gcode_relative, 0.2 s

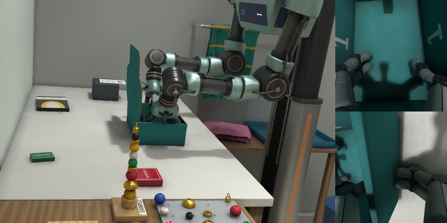R 422 -92 817, 6 43 -90, 1 -90 -43, 10, tips 0 -13 126, 12 15 129, -12 15 128. L 428 65 822, 0 -52 -85, -99 10 -7, 74, tips 0 46 146, 12 -46 146, -12 -45 147. Base. Camera 759 1385 1270, -25 -93 -27, -97 23 11

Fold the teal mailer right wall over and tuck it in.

T1 G91 G1 X0.0 Y0.0 Z0.0 A0.0 B0.0 C0.0 S7.5
T1 M100 (thumb) 0.0 -12.8 6.8
T1 M100 (index) 0.0 9.0 4.4
T1 M100 (middle) 0.0 6.7 1.2
T2 G91 G1 X0.0 Y0.0 Z0.0 A0.0 B0.0 C0.0 S78.8
T2 M100 (middle) 0.0 -0.9 -0.1
